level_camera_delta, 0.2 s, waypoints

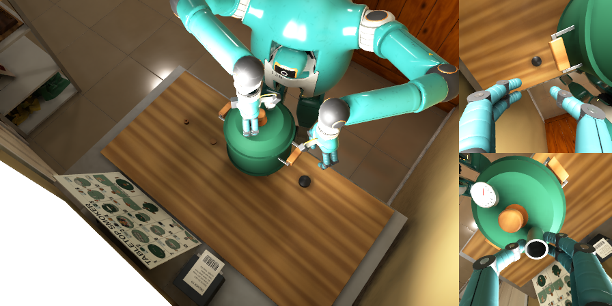R -1 904 517, -1 100 -1, 12 -1 -99, 25, tips 0 -22 145, 12 20 146, -12 21 147. L 207 986 453, 1 100 0, -41 0 91, 45, tips 0 32 146, 12 -30 147, -12 -30 146. Base. Camera 2087, -6 90 42, 100 6 0

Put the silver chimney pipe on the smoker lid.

R500499500500500500501t500498500i500502500m500502500 L500500500500500500501t500500500i500500500m500500500 B500500500
